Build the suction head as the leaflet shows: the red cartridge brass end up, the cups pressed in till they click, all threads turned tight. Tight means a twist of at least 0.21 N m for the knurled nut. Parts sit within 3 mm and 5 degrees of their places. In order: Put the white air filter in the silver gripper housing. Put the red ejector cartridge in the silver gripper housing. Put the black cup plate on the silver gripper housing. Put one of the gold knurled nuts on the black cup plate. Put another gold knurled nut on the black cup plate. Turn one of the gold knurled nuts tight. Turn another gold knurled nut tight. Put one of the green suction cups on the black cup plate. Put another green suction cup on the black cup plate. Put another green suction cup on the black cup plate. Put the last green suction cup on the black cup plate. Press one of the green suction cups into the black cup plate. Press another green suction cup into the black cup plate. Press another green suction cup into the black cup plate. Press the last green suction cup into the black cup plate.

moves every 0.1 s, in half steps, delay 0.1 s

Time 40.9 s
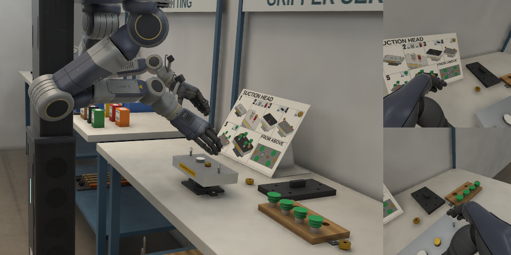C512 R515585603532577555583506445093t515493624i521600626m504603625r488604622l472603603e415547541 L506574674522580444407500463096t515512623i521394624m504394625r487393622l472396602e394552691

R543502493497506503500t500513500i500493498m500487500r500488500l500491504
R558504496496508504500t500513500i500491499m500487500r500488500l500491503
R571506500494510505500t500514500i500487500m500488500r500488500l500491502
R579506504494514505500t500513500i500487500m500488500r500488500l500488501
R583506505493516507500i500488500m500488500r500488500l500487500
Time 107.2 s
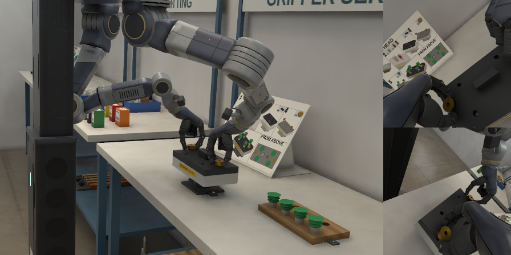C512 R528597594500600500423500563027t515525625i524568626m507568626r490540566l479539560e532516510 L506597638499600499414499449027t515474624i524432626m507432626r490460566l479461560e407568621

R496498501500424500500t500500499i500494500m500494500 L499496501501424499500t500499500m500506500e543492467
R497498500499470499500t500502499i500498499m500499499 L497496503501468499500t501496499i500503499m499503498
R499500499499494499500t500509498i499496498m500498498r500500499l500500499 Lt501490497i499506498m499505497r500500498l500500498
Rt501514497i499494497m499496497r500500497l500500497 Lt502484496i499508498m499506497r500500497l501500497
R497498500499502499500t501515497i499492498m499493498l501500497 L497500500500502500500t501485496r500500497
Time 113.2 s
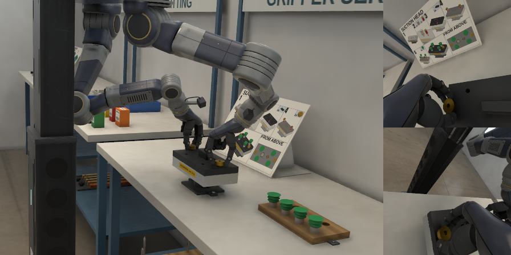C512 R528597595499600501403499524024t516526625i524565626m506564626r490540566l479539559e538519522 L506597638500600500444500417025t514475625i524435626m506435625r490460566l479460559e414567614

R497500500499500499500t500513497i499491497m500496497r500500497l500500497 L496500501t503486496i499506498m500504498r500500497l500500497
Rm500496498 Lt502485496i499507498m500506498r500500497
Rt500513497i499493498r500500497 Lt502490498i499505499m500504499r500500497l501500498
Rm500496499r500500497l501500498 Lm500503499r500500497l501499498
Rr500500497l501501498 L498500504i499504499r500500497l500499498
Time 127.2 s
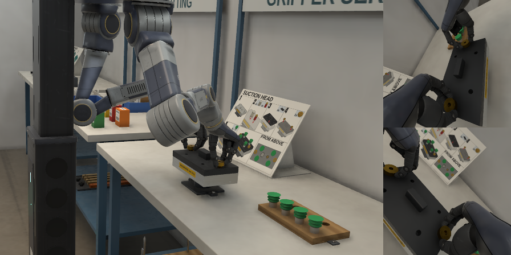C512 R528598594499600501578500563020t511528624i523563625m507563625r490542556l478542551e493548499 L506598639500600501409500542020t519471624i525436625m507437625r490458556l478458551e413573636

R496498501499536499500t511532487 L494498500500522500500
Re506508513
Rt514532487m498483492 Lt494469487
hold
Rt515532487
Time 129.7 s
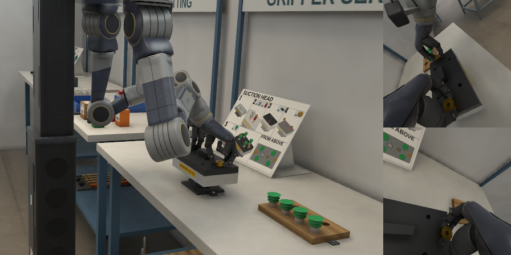C512 R527598595500600500600500502019t514530623i524562624m504566626r490542556l478542551e490564518 L506598638501600500446501584020t519471624i524436625m506437625r490457556l478458551e425575651

hold
R497498500500500500500 L497500500500500500500
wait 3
Rt509529489i497487495m501480491 Lt491470487i498515495m500514494
R499498499t504514496i498494498m501490496 L499498501500504500500t495486496i499507498m500507498
R497498497500504500500t500499500i500501500m499500500 L497498503501508501500t500501500i499500500m499500500
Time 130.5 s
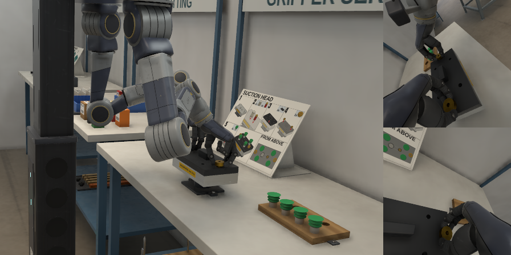C512 R527598595500600500600500503019t515529623i524562624m505566626r490542556l478542551e490564518 L506598638501600500445501583020t519471624i524436625m507437625r490457556l478458551e424575651

R497498497t500499500i500502500m499501500 Lt499502500i500499500m500499500
Rt501498500i500503500m499502500 Lt498503500i500498500m500497500
R497498497t501497500i500503500m500503500 Lt498503500i500497500m501497500
Rt501492500i500509500m500508500r500499502l500499502 L497500500500502500500t498508500i500492500m500491500r500501502l500501502
Rt500491500i500512500m501508499r500499504l500499503 Lt498509500i499490499m500489499r500503504l500501503
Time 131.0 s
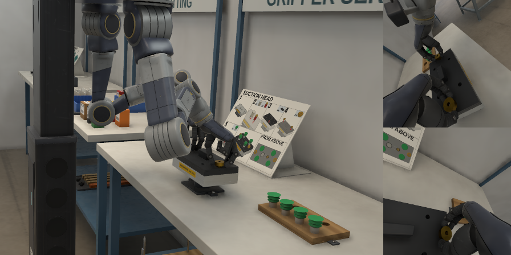C512 R527598595500600500600500502026t515526624i524566625m504569626r490542556l478542551e490564518 L506598639500600500448500585027t519474624i524432625m506433625r490457556l478458551e426575652

Ri499509500r500497505l501498506 Lt497506501i499494500m500492500r500502506l501502506
Rm501502500r500499506l501499504 Lt498503500m500497500r500501504l500501504
Ri500500501m501500500l500500503 Lt498501500l500500503
Rr500501503l500500502 L497498500t499500500m500501500r500500502l500500502
Rt501500501i500499500r500500502 Lr500500502
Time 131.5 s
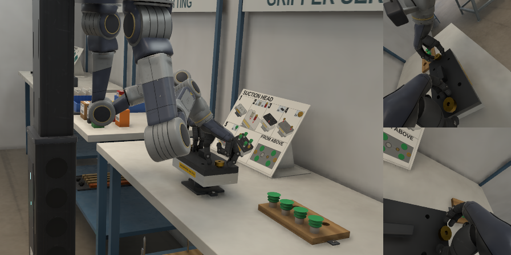C512 R527598595500600500600500501044t514517624i524577625m506577625r490540563l478540557e489564518 L506598639500600500448500586044t516483624i523424625m506423625r490460562l478460557e426575652

R497496500r500500502 L497498500r500500502
Rt500499500i500501499m500501500l500500501 L499496499r500500502l501500501
R499488499t500497500i500504500m500504500 L499488499r500500502
R499474499 L497474500
R505454493503500500500l501499501 L500464508494492503500l500501501
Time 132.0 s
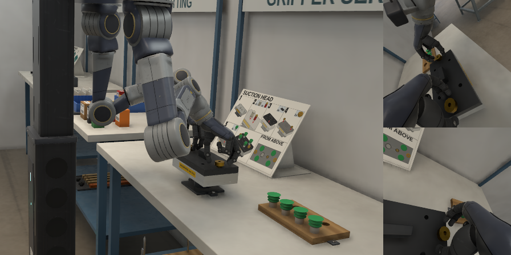C512 R527595594500600500600500501048t515515624i524578625m506579625r490540566l478540559e489564518 L506596639500600500448500586044t515482624i523424625m506424625r490460566l479460559e426575653

R512438484506500500500 L499462520488482508500
R527436464511498501500t500499500 L499470531485476511500
R544444444514498501500e482476451 L500480538483474511500
R556456430514498501500e483456428 L500488541481474512500
R560470426516498499500e494424402 L500494541481472512500
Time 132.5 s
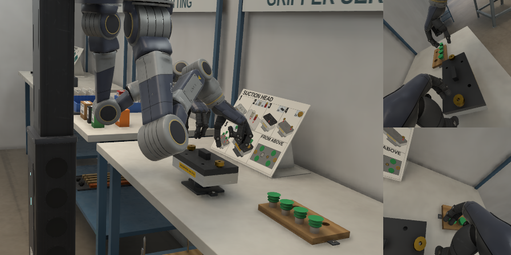C512 R536580585499600509600501502051t515514624i524580625m506580625r490540566l479539560e487562513 L506588646493599487433505574044t515482624i523424625m506424625r490460566l478461560e429574657

R564484425517496501500e494398392 L501498540483472511500
R564494422518496502500e483384399 L500500541484474512500
R564498422520498501500e481376414 L500502541482474513500
R563504424520498501500e486374431 L498502540481472512500
R563512424520498501500e491386451 L497504541481472512500
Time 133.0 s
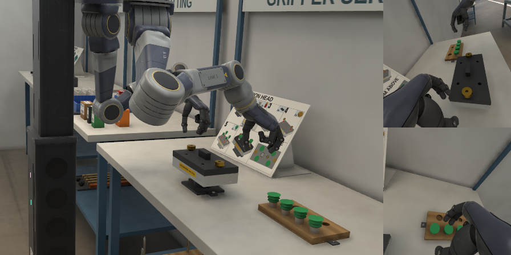C512 R554577565497597525600501506051t515514624i524580625m506580625r490540566l479539560e484534487 L506588656488594467415507552044t515482624i523424625m506424625r490460566l478461560e430574659

R563518424520498501500e507392469 L498506542483472511500
R561522425520498501500 L498506542484474512500
R561528425518498499500e509478498 L498506542484474512500
R560534426518500499500e495542507 L497506541485476511500
R558540428517500501500 L497508538487478509500
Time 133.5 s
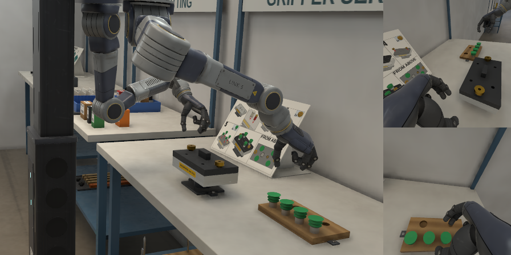C512 R572583544496591542600501508051t515514624i524580625m506580625r490540566l479539560e485511479 L506589667489585448404503527044t515482624i523424625m506424625r490460566l478461560e430573660

R554546434516498499500 L497506532488482508500
R548556443516496499500 L497504527491488505500
R539564454513496499500 L498502518496494501500
R527564467508498500500
R512556481506500500500
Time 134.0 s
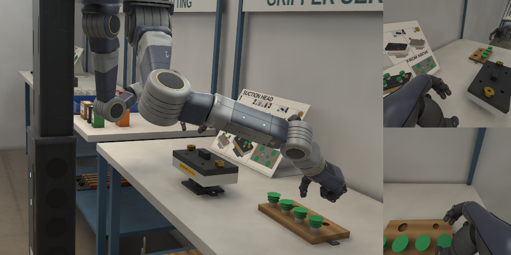C512 R586598529494583555599500511051t515514624i524580625m506580625r490540566l479539560e488535488 L507590674491580440401500515044t515482624i523424625m506424625r490460566l478461560e431573662

R503540492 L497500500
R499522499
R497508500500500500500
hold
hold
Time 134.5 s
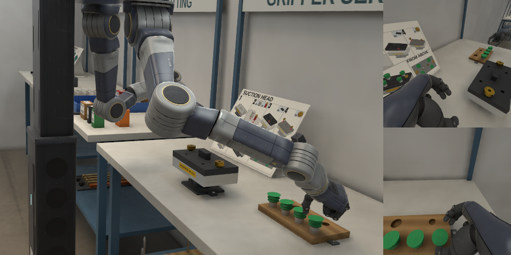C512 R587606527494582557599500511051t515514624i524580625m506580625r490540566l479539560e491542493 L507590674491580440401500515044t515482624i523424625m506424625r490460566l478461560e431573662

hold
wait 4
R498506510 L497500500
R498518518
R496528517
R497530508499500499500t500504500i500496500m500496500 L497498500
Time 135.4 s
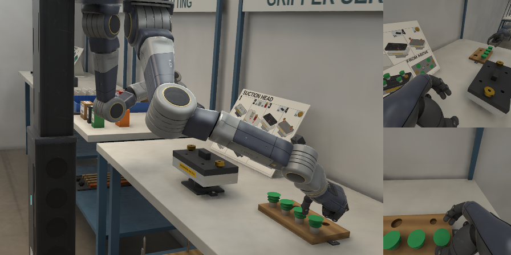C512 R587608529494582557599500511051t515514624i524580625m506580625r490540566l479539560e491543494 L507590674491580441401500515044t515482624i523424625m506424625r490460566l478461560e431573662

R497524503t500505500i500495500m500495500
R497516500t500505500i500495500m500495500
Rt500504500i500495500m500495500
Rt500504500i500495500m500495500
R499498501t500504500i500495500m500495500
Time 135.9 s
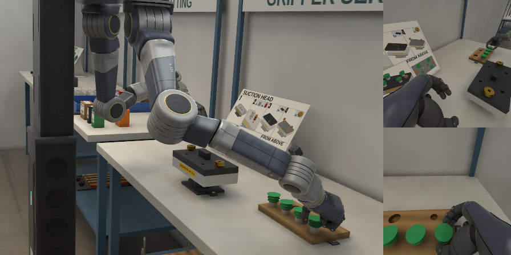C512 R587614530494582557599500511040t515519624i524574625m506574625r490540566l479539560e492546497 L507590674491580441401500515044t515482624i523424625m506424625r490460566l478461560e431573662

Rt500504500i500495500m500495500
Rt500501500i500498500m500495500
R497500500t500499500i500501500m500495500
Rt500502500i500499500m501500500
Rt500510498i499495499m500498499r500500499l500500499
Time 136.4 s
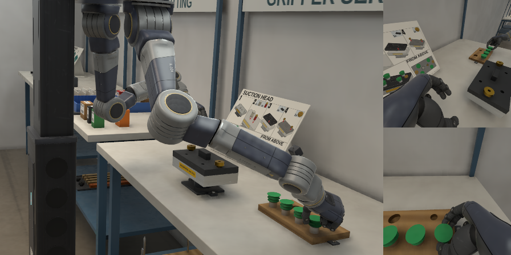C512 R587614530494582557599500511033t515521625i524570626m506567625r490540566l479539560e492546497 L507590674491580440401500515044t515482624i523424625m506424625r490460566l478461560e431573662

Rt501518496i499491498m500495498r500500497l500500497
Rt502522494i499489497m499491496l501500497
R499496501t502520495r500500497
R499484501t502520495i499489497m499491497r500500497l501501498
R499472501l500500498e499482487
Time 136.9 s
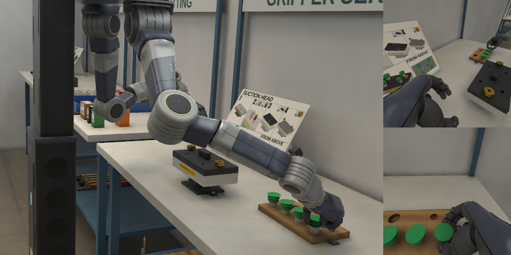C512 R587615530494582557599500511029t515524624i524569625m506567624r490540563l479539557e492546497 L507590674491580441401500515044t515482624i523424625m506424625r490460566l478461560e431573662

R503464506500498500500r500500497l500500498e503478486
R506454513r500500497l500500498e508476485
R504444529500494500500e508472482
R499438544500492500500r500501497l500501498e507468480
R485438560500490500500e501468480
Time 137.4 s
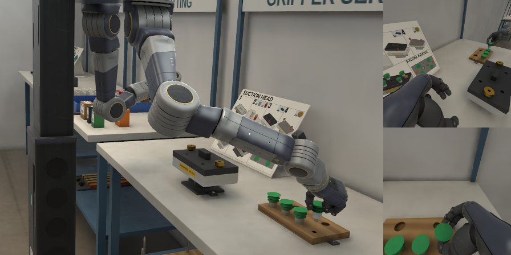C512 R588604533492582557599500513029t515524624i524568625m506566625r490540559l479540553e493540493 L507590674491580440401500515044t515482624i523424625m506424625r490460566l478461560e431573662

R471440572501488499500e495468480
R458446579501488499500r499501499l500501499
R451452580500486500500
R447460581500484500500e502470487
R444466581500484500500i498489497r500502499
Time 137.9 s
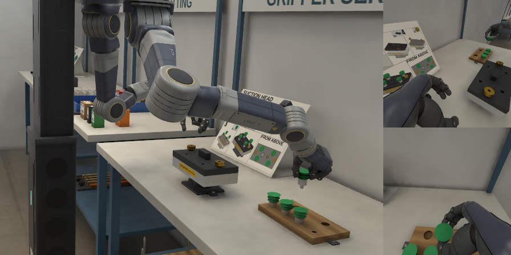C512 R580589553487582555597500524028t515524624i524568625m506566625r490542557l478541551e492532487 L506590674491580440401500515044t515482624i523424625m506424625r490460566l478461560e431573662

R441470581500484500500
R438472581500484500500e516474494
R437476579500484500500e521474497
R434478579501482499500e524478500
R433482578501482499500e528482504
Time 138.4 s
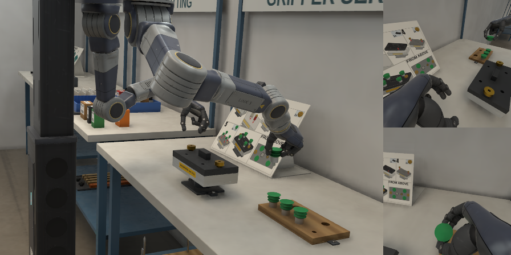C512 R564581575478583552592500539029t515524624i524568625m505566625r490543556l478541551e495524485 L507590674491580440401500515044t515482624i523424625m506424625r490460566l478461560e431573662

R431484576500484500500
R430486575500484500500
R427490575500482500500
R427492575500484500500
R426496573500484500500
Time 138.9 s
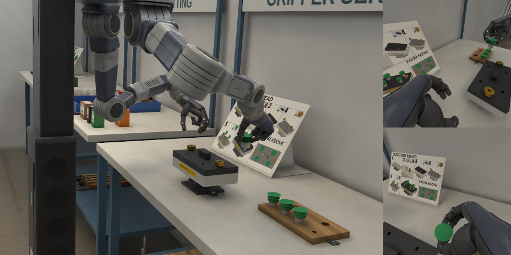C512 R545577596470583548584499553029t515524624i524568625m505566625r490543556l478541551e504521488 L507590674491580441401500515044t515482624i523424625m506424625r490460566l478461560e431573662

R423500570500484500500
R422502569500486500500
R419506566500486500500
R418512561500486500500
R421522553500488500500
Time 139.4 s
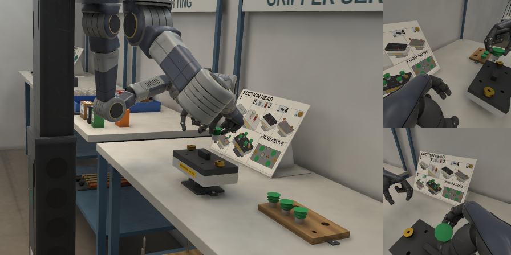C512 R523578616464583543576500565029t515524624i524568625m505566625r490543556l478541551e509536498 L506590674491580441401500515044t515482624i523424625m506424625r490460566l478461560e431573662

R425528542500490500500e490556542
R434532525499492499500e483542526
R450534511500494497500e481526512
R469530501
R485524498501498501500
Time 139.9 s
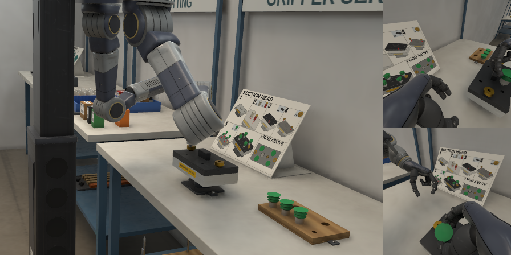C512 R506585625460583539570499571028t515524624i524568625m505566625r490543556l478541551e506549507 L506590674491580440401500515044t515482624i523424625m506424625r490460566l478461560e431573662

R494512497
hold
R499500499
R499500499499500499500
hold
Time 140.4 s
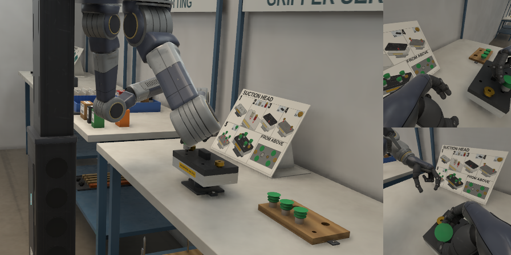C512 R503589625460583539569499572028t515524624i524568625m505566625r490543556l478541551e505550507 L507590674491580440401500515044t515482624i523424625m506424625r490460566l478461560e431573662

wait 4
R499500499
hold
hold
hold
R499500499
R500502497
R499504496
R497504497
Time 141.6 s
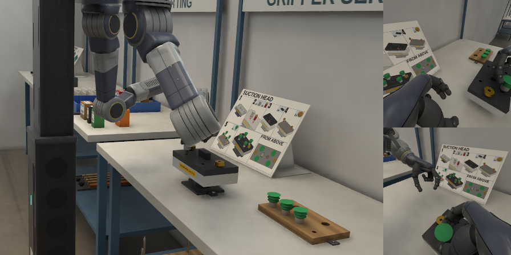C512 R503590625460583539569499572028t515524624i524568625m505566625r490543556l478541551e505550507 L506590674491580440401500515044t515482624i523424625m506424625r490460566l478461560e431573662

R499504499
R497504500
R497504500
R499504499
R499506499
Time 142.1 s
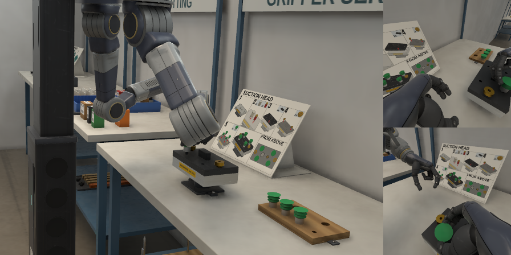C512 R503591625460583539569499572028t515524624i524568625m505566625r490543556l478541551e504550507 L506590674491580440401500515044t515482624i523424625m506424625r490460566l478461560e431573662

R497508500
R497508500
R499508499
hold
hold
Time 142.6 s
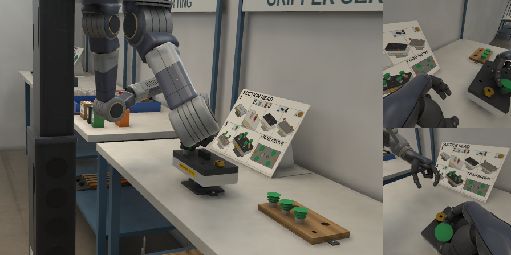C512 R503593625460583539569499572028t515524624i524568625m505566625r490543556l478541551e504550507 L506590674491580440401500515044t515482624i523424625m506424625r490460566l478461560e431573662

hold
Rt501510498i499494499m500496499
Rt501500500i500499500m500499500
Rt500499500i500501500m500501500
Rt500498500i500503500m500503500
Rt500497500i500504500m500504500
Rt500493500i500508500m500510500r500499502l500499502
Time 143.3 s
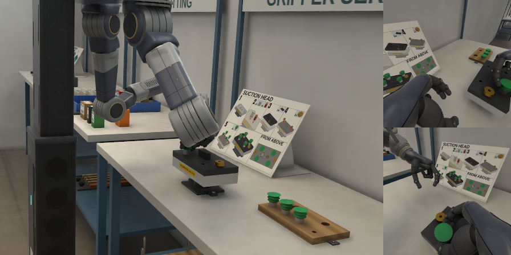C512 R503593625460583539569499572034t515521624i524571625m506569625r490543556l478541551e504550507 L506590674491580440401500515044t515482624i523424625m506424625r490460566l478461560e431573662

Rt500494500r500496503l501497503
Rr500499505l501498505
Rt500499500m501503500r500499503
Rr500500502
Rr500501503l500500502
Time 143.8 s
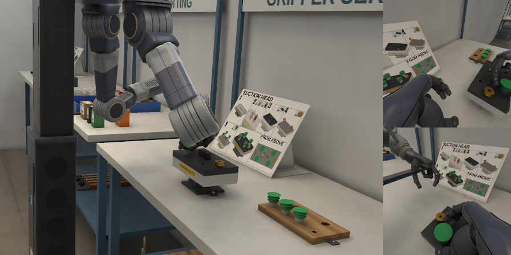C512 R503593625460583539569499572048t515515624i524578625m506578625r490541561l479539556e504550507 L506590674491580440401500515044t515482624i523424625m506424625r490460566l478461560e431573662

Rr500501504
Rl500500502
R497498500r500500502
R497488500t500499500i500502500m500501500r500499501l500500502
R497476500
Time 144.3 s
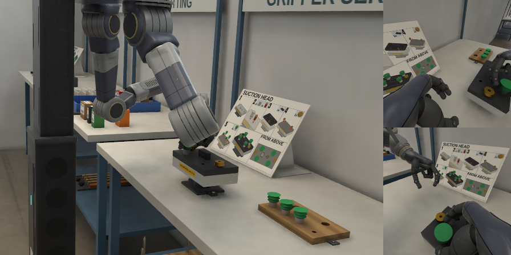C512 R503593625460583539569499572049t515515624i524578625m506579625r490541565l478539559e504550507 L506590674491580440401500515044t515482624i523424625m506424625r490460566l478461560e431573662

R507470499500502500500r500499501
R524468500500504500500l501500500
R546472491500508500500
R566476475500512500500
R578482458500516500500
